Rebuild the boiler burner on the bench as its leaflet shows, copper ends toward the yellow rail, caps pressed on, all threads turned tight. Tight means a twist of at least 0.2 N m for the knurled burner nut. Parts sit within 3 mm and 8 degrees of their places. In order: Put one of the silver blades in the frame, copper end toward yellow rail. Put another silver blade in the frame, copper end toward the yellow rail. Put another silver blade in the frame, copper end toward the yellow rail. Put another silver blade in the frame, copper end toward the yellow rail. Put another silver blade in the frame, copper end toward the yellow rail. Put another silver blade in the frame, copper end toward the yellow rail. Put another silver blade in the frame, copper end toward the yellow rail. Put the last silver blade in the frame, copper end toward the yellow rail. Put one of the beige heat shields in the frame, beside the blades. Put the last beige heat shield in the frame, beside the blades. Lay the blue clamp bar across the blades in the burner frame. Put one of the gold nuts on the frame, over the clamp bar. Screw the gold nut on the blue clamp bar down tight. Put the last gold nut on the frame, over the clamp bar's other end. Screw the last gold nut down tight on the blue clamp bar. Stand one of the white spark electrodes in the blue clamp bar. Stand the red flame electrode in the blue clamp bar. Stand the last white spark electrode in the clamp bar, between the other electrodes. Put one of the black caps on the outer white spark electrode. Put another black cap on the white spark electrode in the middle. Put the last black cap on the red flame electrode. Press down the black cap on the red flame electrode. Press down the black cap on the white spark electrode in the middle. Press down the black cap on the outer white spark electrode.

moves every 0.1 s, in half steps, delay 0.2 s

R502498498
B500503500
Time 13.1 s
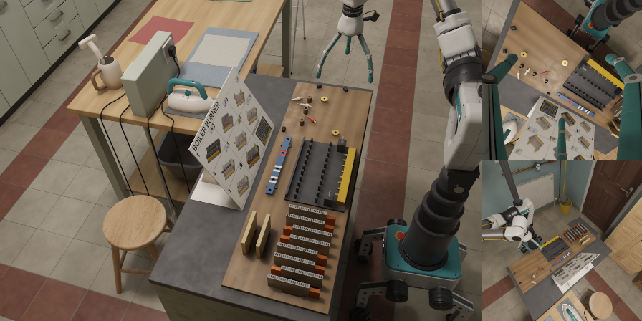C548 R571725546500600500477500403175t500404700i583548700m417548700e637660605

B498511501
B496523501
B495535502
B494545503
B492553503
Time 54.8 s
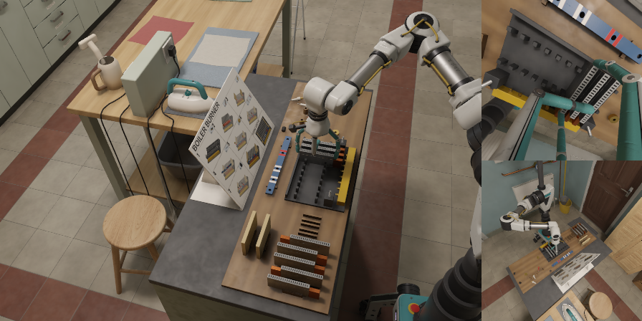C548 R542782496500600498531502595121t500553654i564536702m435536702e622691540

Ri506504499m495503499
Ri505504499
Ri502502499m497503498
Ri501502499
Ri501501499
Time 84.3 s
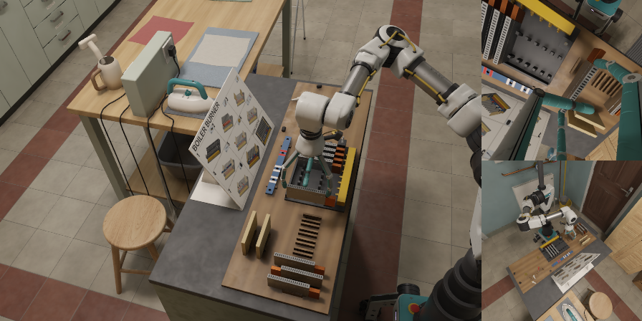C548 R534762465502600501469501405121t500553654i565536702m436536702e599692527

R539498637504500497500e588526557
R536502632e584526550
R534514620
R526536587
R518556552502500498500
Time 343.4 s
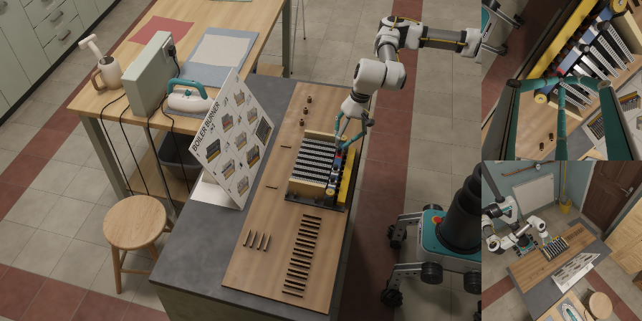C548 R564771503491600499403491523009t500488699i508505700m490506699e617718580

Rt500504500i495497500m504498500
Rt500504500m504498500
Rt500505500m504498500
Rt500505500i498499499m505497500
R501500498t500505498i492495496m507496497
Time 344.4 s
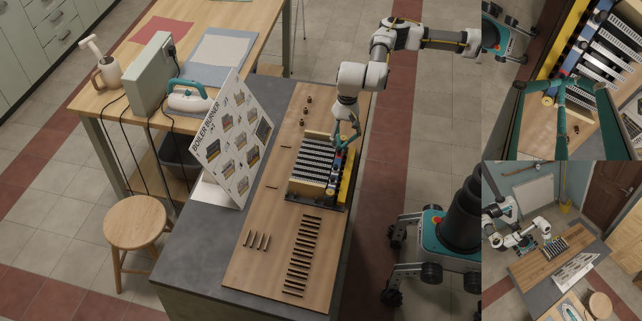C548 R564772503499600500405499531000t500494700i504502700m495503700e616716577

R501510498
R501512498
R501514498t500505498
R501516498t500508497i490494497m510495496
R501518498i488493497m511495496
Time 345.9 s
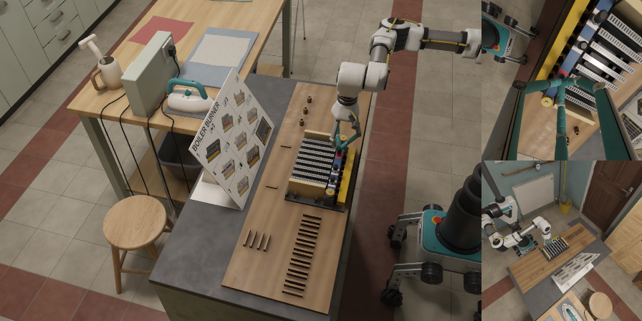C548 R564773502499600500405499531000t500495699i503502700m495502700e616716577

hold
Ri494496498
hold
Ri494497498
hold
R501498496
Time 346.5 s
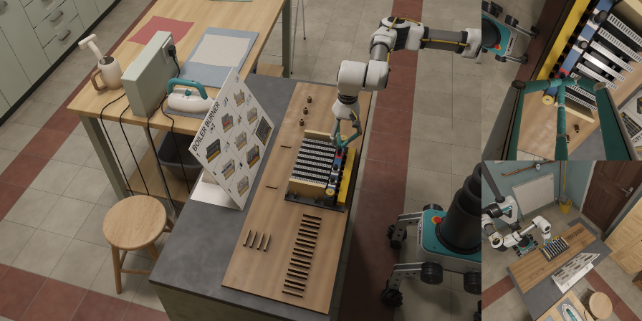C548 R564771503499600501405499531000t500494699i504503700m494502700e616715577

R496496485
R492494471
R486492450
R481492435
R479498425m506497498
R479504425
R482506438
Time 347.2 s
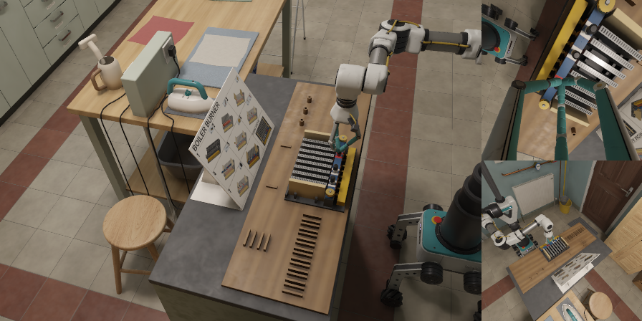C548 R561770494500600501405499531000t500494699i504503700m494502700e613714566

R487506454
R492504473
hold
hold
hold
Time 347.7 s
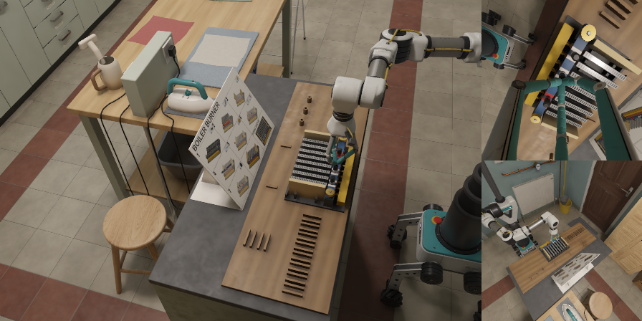C548 R558771484500600501405499531000t500494699i504503700m494503700e612714556

hold
R502500499
R502504499
R502506499
R501506498
R501506498
R501508498t500504499
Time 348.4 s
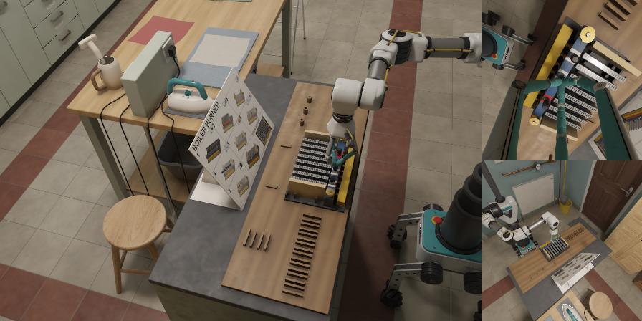C548 R558772484499600501405499531000t500494699i504503700m494503700e612715557

R502510499
R502512499m506497497
R504514499t500504498
R504516499i492496498m505497497
R502518499t500507497i489494497m510495496
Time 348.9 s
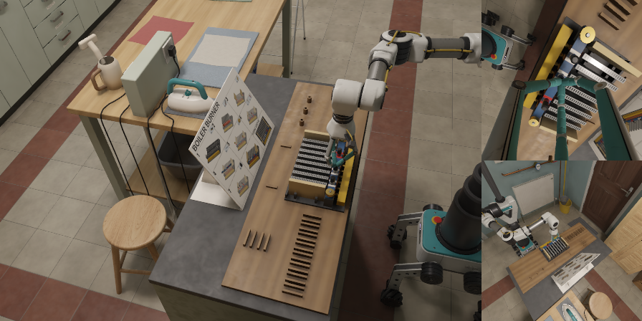C548 R558773484499600500405499531000t500494699i503503699m494502700e612715557

R501498498i489493497
R502498499
Rt500507498
Rt500509498m512494496
Rt500510497i488492495m513493495
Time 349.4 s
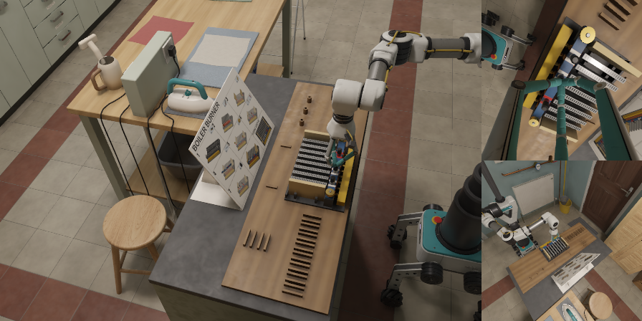C548 R558773484499600500405499531000t500494699i503502699m494502699e612715557

Rt500511496i486491494m515493494
Rt500506498i492495497m509496497
R504494499t500504499i494496498m506497498
R504488499
R502486499t500504498
Ri494496497
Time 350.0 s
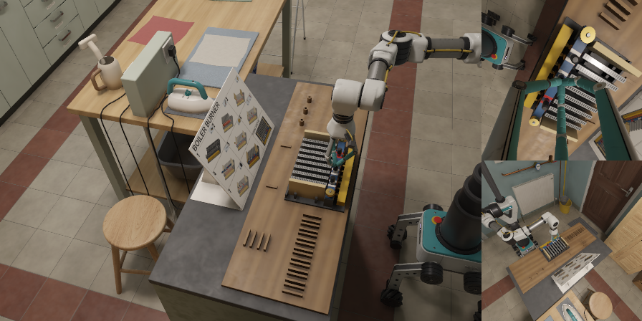C548 R558772484499600500405499531000t500494700i503503700m494502700e612715557

hold
hold
R501498496
R498496486
R494492473
R489494453i494497498
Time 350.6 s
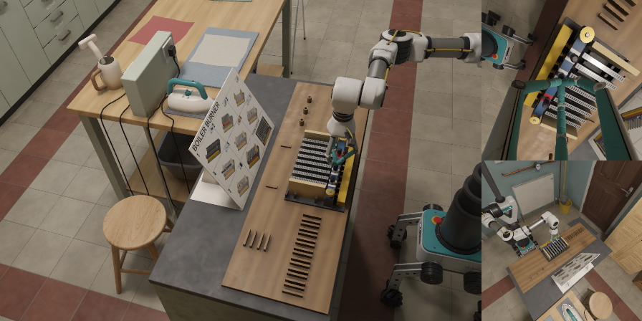C548 R558771483499600501405499531000t500494699i503503700m494502700e612714556

R485498440
R483504442
R487506454500500500500
R492506473
R499502488
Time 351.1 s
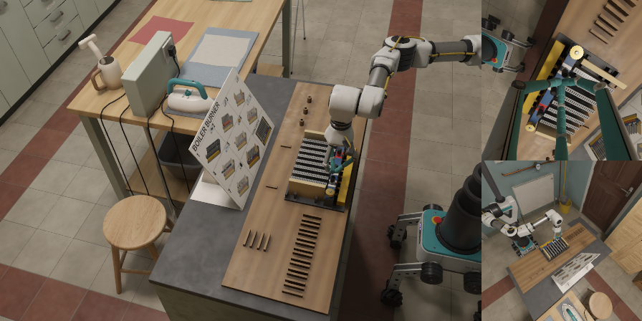C548 R555771474500600501405500531000t500494699i503503700m494502700e612713546

hold
Rm506497497
hold
Rt500504499
R502500499
R502502499
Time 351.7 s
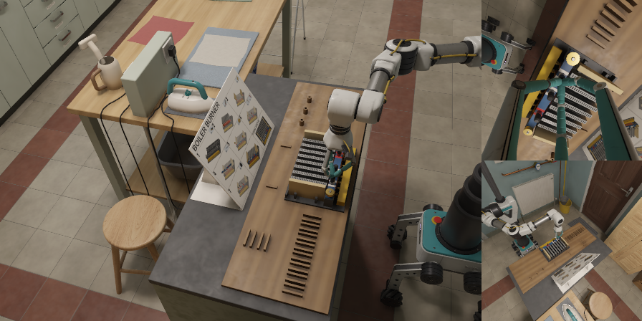C548 R554772472500600500405500531000t500494699i503503700m494502700e612714542

R502504499
R502506499
R502506499
R502508499
R502510499i495497498
R504512499
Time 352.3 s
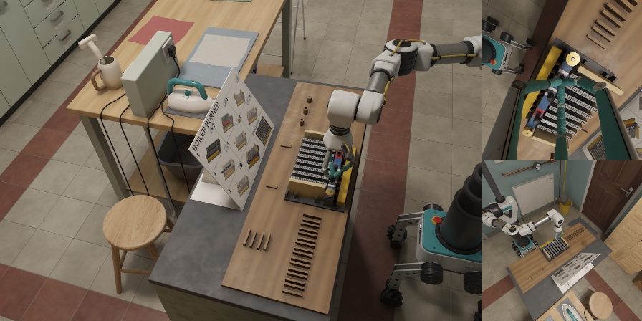C548 R554772471500600500405500531000t500494699i503503700m494502700e612714542

R504514501
R502516501
R502518501i493496499m506497498
R502500499500500500500t500507497i489493497m510495496
hold
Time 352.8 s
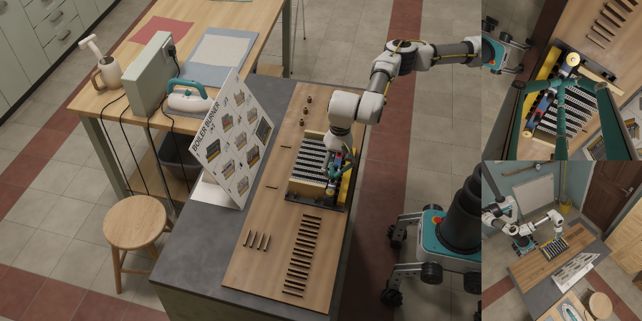C548 R554773472499600500405499531000t500494699i503503698m494502699e612715542

R502500499
Rt500508497m512494496
Rt500510497i488492495m513494495
Rt500511496i486491494m515493494
Rt500509497i487491495m512495495
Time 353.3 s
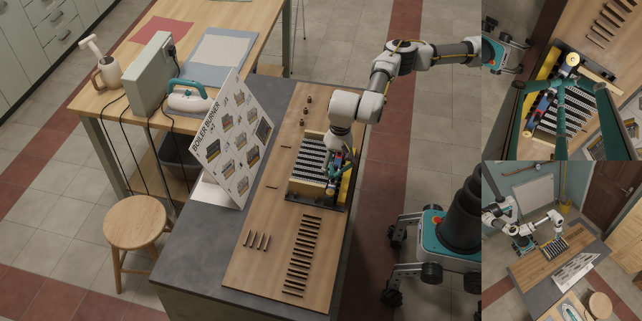C548 R554773471499600500405499531000t500495699i503503699m494502699e612715542

R504496499501500498500t500504499i492495498m507498498
R504488499e502484493
R504486499i494496498m506497498e503480495
hold
hold
hold
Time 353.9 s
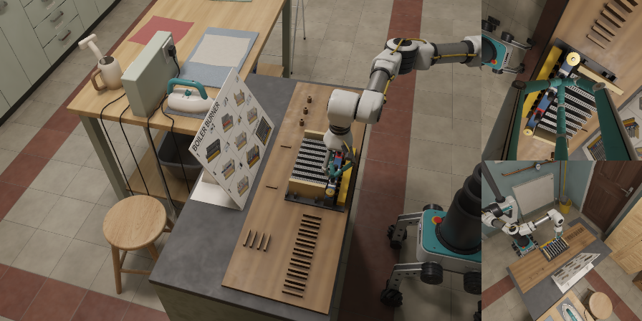C548 R554771472500600501405500531000t500494700i503503700m493502700e612712541

hold
R502484499t500503498i496498497m505498497
R504468499t500491500i507504499m495504499
R508444498t500476500i522512500m481512500e507454496
R515426496t500470500i528516500m475516500e509438493
R527406492t500479500e513420494
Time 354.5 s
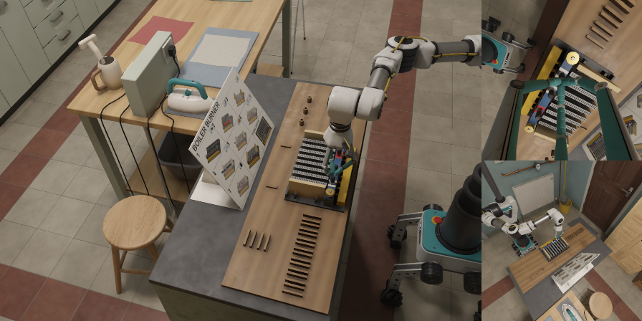C548 R554767471500600500405500531015t500484699i510507699m488506699e613709541

R536398488m490506500e519418494
R540404486e520426496
R540414486e521428494
R534436488t500501500i500499500m501500500e519444494
R523452491m501500500e517456495
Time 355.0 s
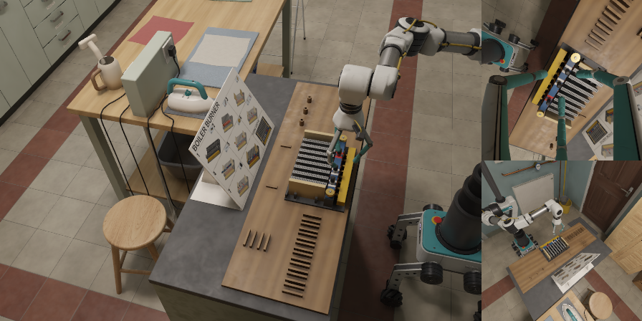C548 R561747469500600501405499531061t500463699i532519699m468518700e616692541

R513472496
hold
R504496499
hold
hold
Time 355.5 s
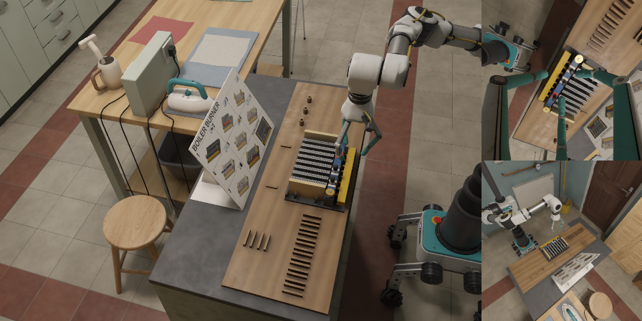C548 R563741468500600501405500531060t500464699i532518699m468518700e618686540

hold
hold
hold
hold
hold
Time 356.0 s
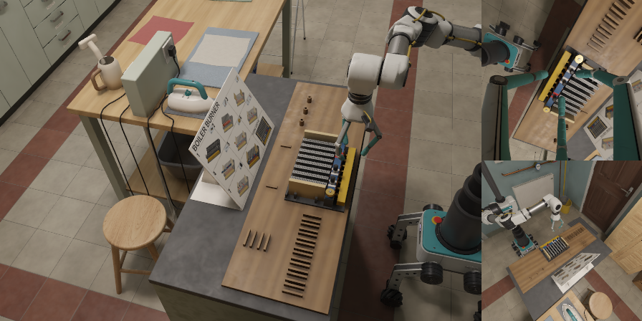C548 R564741468500600501405500531060t500464699i532518699m468518700e618686540

hold
hold
hold
hold
hold
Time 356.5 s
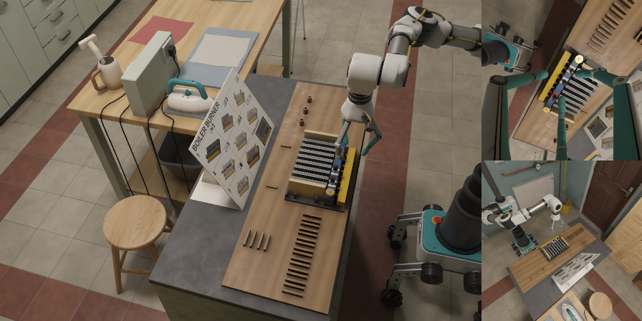C548 R564741468500600501405500531060t500464699i532518699m468518700e618686540

done
